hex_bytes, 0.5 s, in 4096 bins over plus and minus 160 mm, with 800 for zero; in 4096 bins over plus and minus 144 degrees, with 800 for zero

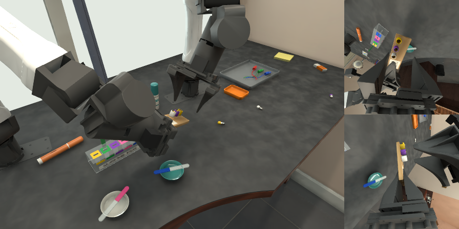R -15 317 387, 69 55 47, 45 -84 31, 8. L 39 306 444, -40 86 -32, 87 25 -42, 60. Camera 447, 0 61 79, 100 0 0

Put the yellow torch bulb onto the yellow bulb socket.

800800800800800800FFFACC9C776373F8405F5847
